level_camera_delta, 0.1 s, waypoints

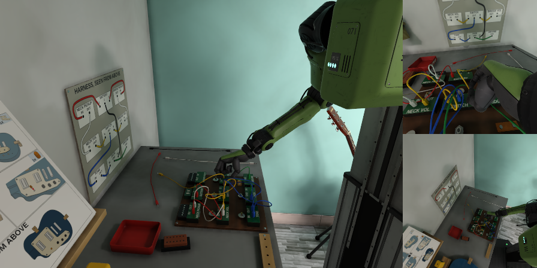R 77 548 847, -30 79 -53, -89 -4 45, 0, tips 15 41 105, 19 52 108, 7 45 62, -10 43 55. Base. Camera 1412, -1 38 92, 100 2 0

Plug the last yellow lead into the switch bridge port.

R502478502500500499501t506520487i505480484m500500501r500500500 B500500500
